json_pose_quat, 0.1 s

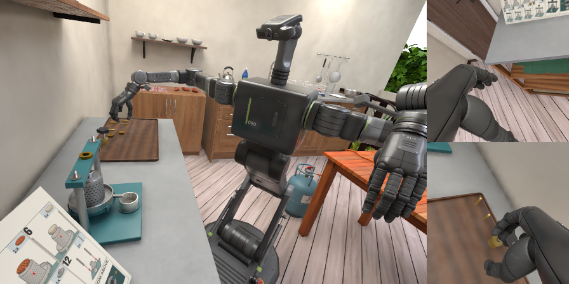R 286 -640 147, 0 1 -100, 100 -6 0, 42, tips 15 19 124, 23 75 125, 6 75 125, -10 40 66, -21 39 60. L 342 365 296, 0 0 -100, -100 1 0, 96, tips 15 12 123, 21 -106 124, 4 -106 125, -13 -107 122, -28 -104 102. Base. Camera 835 276 535, -76 -50 -42, -59 80 13
{"right": {"position": [0.286, -0.640, 0.147], "rotation": [0.002, -0.730, -0.684, -0.004], "gripper": 0.042, "thumb": [0.015, 0.019, 0.124], "index": [0.023, 0.075, 0.125], "middle": [0.006, 0.075, 0.125], "ring": [-0.010, 0.040, 0.066], "little": [-0.021, 0.039, 0.060]}, "left": {"position": [0.342, 0.365, 0.296], "rotation": [0.001, -0.704, 0.710, 0.000], "gripper": 0.096, "thumb": [0.015, 0.012, 0.123], "index": [0.021, -0.106, 0.124], "middle": [0.004, -0.106, 0.125], "ring": [-0.013, -0.107, 0.122], "little": [-0.028, -0.104, 0.102]}, "base": [0.000, 0.000, 0.000]}

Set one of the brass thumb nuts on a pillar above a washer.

{"right": {"position": [0.262, -0.685, 0.122], "rotation": [0.001, -0.726, -0.687, 0.000], "thumb": [0.015, 0.018, 0.124], "little": [-0.021, 0.039, 0.059]}, "left": {"position": [0.342, 0.365, 0.295]}}
